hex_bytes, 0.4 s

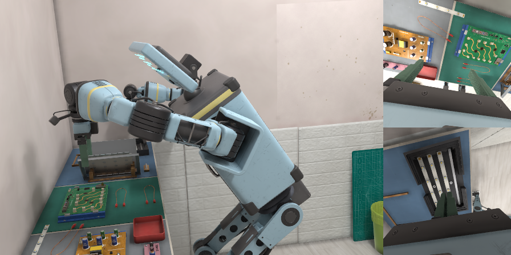R -335 518 2107, 0 100 0, 98 0 18, 3. L -358 389 1253, 0 100 0, -15 0 99, 110. Base. Camera 1411, -1 24 97, 100 6 0

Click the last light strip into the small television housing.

80480078D800800800F0A800800800800800800000800800800
